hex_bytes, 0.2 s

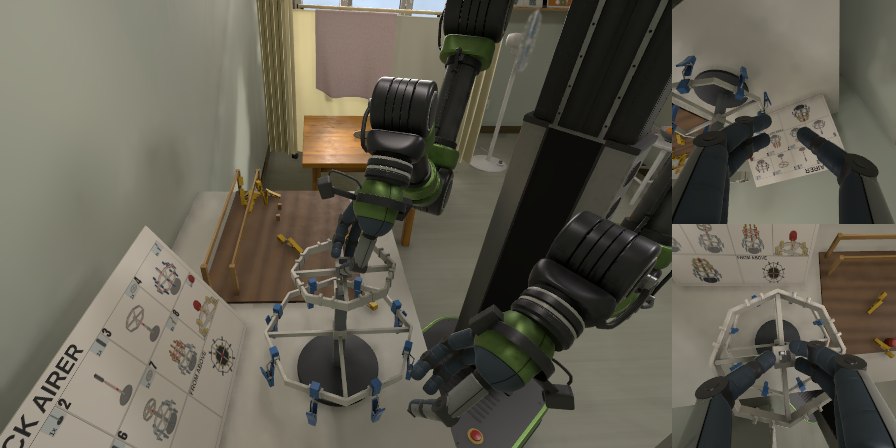R 24 378 433, -33 94 8, -6 -11 99, 16, tips 0 -17 144, 12 14 146, -12 18 147. L 114 404 236, -59 81 5, -40 -23 -89, 28, tips 0 23 145, 12 -22 147, -12 -22 146. Base. Camera 662, 2 58 81, 100 -3 0

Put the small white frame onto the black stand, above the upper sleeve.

7D47E886A7A785D7D7FDB8008008008008008008008008008048027FE800800800C84800800800800800800800800800800800800
